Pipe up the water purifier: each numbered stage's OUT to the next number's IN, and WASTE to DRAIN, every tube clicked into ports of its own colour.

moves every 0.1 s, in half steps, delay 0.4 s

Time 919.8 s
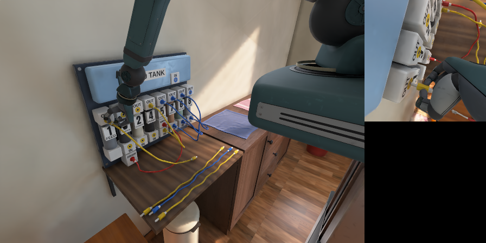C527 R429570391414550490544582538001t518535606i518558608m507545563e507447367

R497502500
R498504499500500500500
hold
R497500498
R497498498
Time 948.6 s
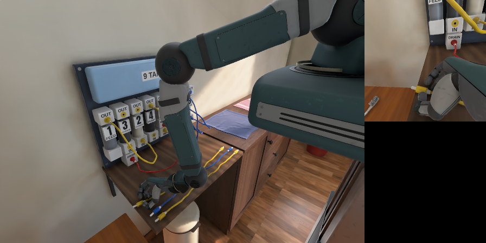C527 R458633354439566457442501582010t517529606i518565608m506543575e496513357

hold
Rt500505500i500495500
hold
Ri500495500
Rt500498500i501495500
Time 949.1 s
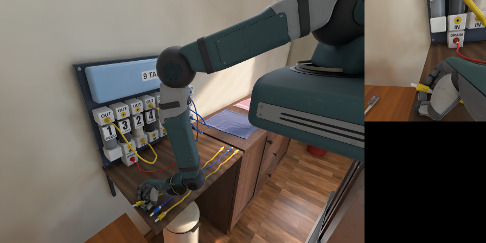C527 R458635354439567457442501582010t517529606i518565608m507543573e497514357

Ri500499500
Rt500501499i500497499m500501500
Rt501505498i501496497m500500498
Rt501506498i501494497m500500497
Rt501506497i501494497m500500497
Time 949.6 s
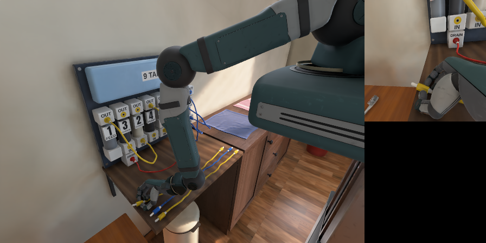C527 R458635354439567457442501582005t517531607i518559608m507543573e497514357

Rm500500497
Rm500500497
Rt500505498m500500497
Rt500505498m500500497
hold
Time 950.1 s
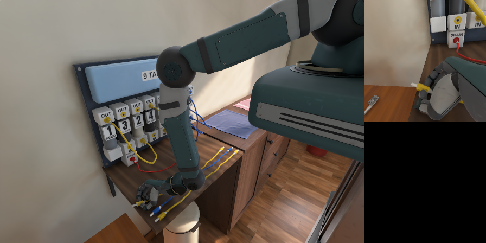C527 R458635354439567456442501582003t518533606i518558607m507544570e497515357

Rm500500497
hold
hold
Rt501513493i503487493
R500498500t503522487i505479486
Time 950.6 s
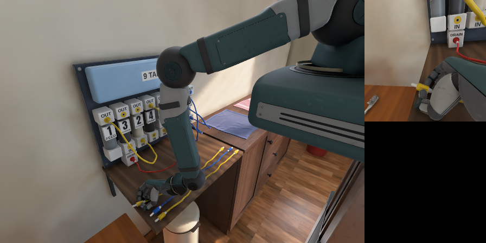C527 R458635354439567456442501582003t518533606i518558608m507544566e497515357

R503486500t504528480i507474479
R507472501502500501500t504528480i507474478m500501499
R521456506505500504500t504529479i507473478m500501498
R537446511507502508500
R559440519510504510500i507473477
R578438524514504514500
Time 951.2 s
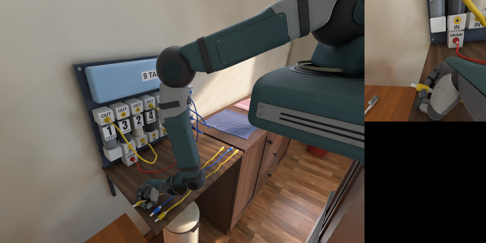C527 R458633354439567457442501582002t518534606i518558608m507544565e496512357

R582432532514508514500
R574426539510512510500
R554418545505516504500
R534412550500518497500
R515406555492520494500
